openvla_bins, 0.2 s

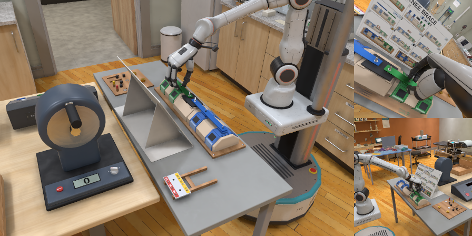R 15 -162 1468, -3 81 59, -90 24 -38, 19, tips 21 45 176, 34 86 178, 9 86 177, -14 60 79, -31 59 72. Base. Camera 825, 2 -81 -59

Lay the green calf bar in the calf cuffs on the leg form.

128 128 128 128 128 128 36 127 118 130 129 134 130 128 133 130 128 128 128 128 128 128 128 128 128
